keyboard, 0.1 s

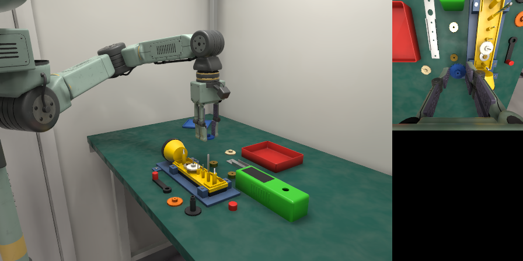R 31 267 797, 0 100 1, -84 1 -54, 34. Base. Camera 376, 0 31 95, 100 2 0

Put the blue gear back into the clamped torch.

> a6 f1 s22 x9
